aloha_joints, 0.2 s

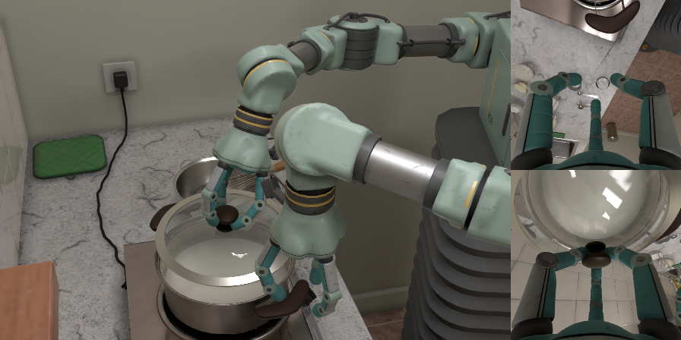R joints 97 -18 -82 48 -120 86 109, 582 252 273, 27 36 -90, -41 88 23, 27, tips 0 -21 145, 18 11 146, -19 12 146. L joints 136 64 -126 94 -111 117 -130, 448 451 311, 0 0 -100, -42 -91 0, 49, tips 0 33 147, 28 -16 146, -28 -16 146. Torso joints 481. Camera 459 1095 937, 7 -83 -56, -100 -8 0
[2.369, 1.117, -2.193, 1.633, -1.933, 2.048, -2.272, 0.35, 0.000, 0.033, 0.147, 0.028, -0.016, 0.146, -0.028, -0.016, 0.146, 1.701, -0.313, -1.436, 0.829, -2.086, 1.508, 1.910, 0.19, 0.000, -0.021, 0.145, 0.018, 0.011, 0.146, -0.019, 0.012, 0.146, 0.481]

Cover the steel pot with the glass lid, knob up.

[2.368, 1.117, -2.193, 1.633, -1.933, 2.048, -2.271, 0.35, 0.000, 0.033, 0.147, 0.028, -0.016, 0.147, -0.028, -0.016, 0.146, 1.635, -0.285, -1.423, 0.865, -2.095, 1.445, 1.942, 0.09, 0.001, -0.014, 0.143, 0.001, 0.004, 0.137, -0.004, 0.004, 0.138, 0.481]
